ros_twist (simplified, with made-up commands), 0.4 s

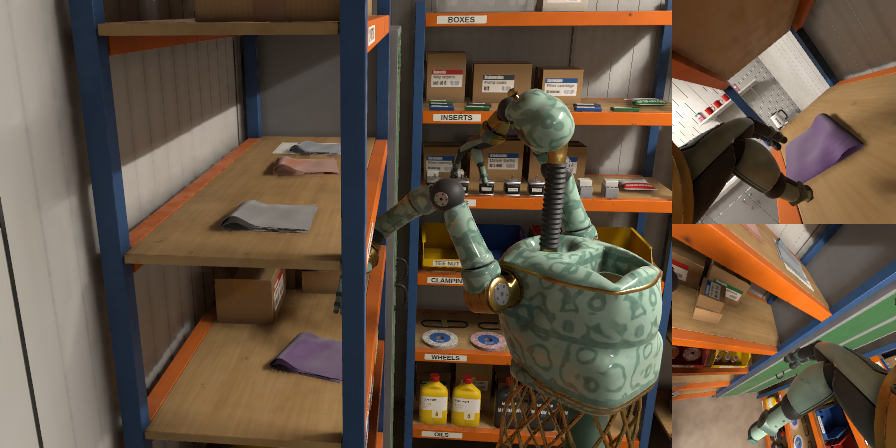R 278 22 1462, 0 0 -100, 100 0 0, 81, tips 13 -10 103, 18 89 104, 3 90 105. L 259 438 1247, -14 42 -90, 59 -69 -42, 63, tips 13 -3 105, 18 -79 107, 4 -77 105. Camera -743 1250 1856, 74 -59 -31, -62 -78 -1

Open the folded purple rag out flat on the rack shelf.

right_twist: {linear: {x: 0.001, y: 0.000, z: 0.001}, angular: {x: 0.00, y: 0.00, z: 0.00}}
right_gripper: {position: 0.081}
right_thumb: {thumb_x: 0.000, thumb_y: 0.000, thumb_z: 0.000}
right_index: {index_x: 0.000, index_y: 0.000, index_z: 0.000}
right_middle: {middle_x: 0.000, middle_y: 0.000, middle_z: 0.000}
left_twist: {linear: {x: -0.140, y: 0.167, z: -0.045}, angular: {x: -0.47, y: -0.03, z: -0.14}}
left_gripper: {position: 0.049}
left_thumb: {thumb_x: 0.000, thumb_y: -0.021, thumb_z: 0.000}
left_index: {index_x: 0.000, index_y: 0.003, index_z: 0.001}
left_middle: {middle_x: 0.000, middle_y: 0.011, middle_z: 0.000}
